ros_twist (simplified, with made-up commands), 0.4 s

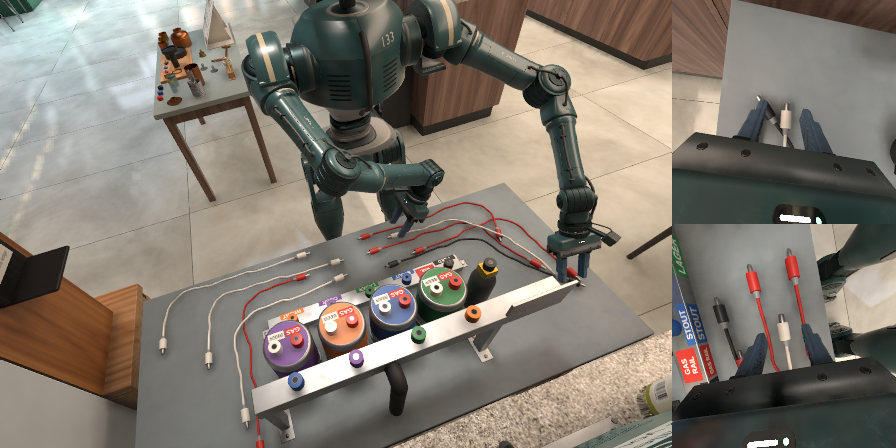R 274 38 47, 0 -40 -92, -100 -1 1, 48. L 594 386 52, 50 -4 -86, -7 -100 0, 47. Base. Camera 870 -259 868, -63 11 -76, 30 95 -10

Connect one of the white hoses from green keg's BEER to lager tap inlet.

right_twist: {linear: {x: 0.000, y: 0.000, z: 0.000}, angular: {x: 0.00, y: 0.00, z: 0.00}}
right_gripper: {position: 0.048}
left_twist: {linear: {x: -0.004, y: -0.007, z: -0.009}, angular: {x: 0.00, y: 0.06, z: 0.09}}
left_gripper: {position: 0.042}
cmd_vel: {linear: {x: 0.000, y: 0.000}, angular: {z: 0.000}}
